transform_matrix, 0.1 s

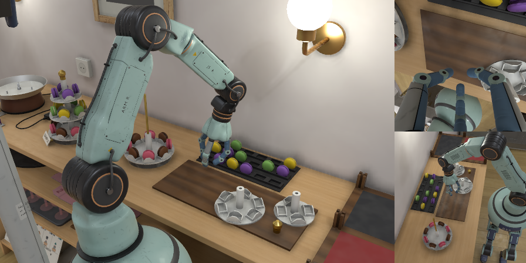R -59 -419 961, 18 18 -97, -95 29 -12, 32, tips 0 -24 147, 20 12 147, -21 12 147. Base. Camera -681 469 1656, 53 -70 -48, -80 -59 -1
matrix: -0.260 -0.949 0.181 -0.059 -0.940 0.291 0.178 -0.419 -0.221 -0.124 -0.967 0.961; gripper: 0.032; thumb: 0.000 -0.024 0.147; index: 0.020 0.012 0.147; middle: -0.021 0.012 0.147
base: 0.000 0.000 0.000

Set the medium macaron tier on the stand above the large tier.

matrix: -0.295 -0.924 0.242 -0.112 -0.914 0.347 0.211 -0.411 -0.279 -0.158 -0.947 0.964; gripper: 0.031; thumb: 0.000 -0.023 0.147; middle: -0.020 0.012 0.147
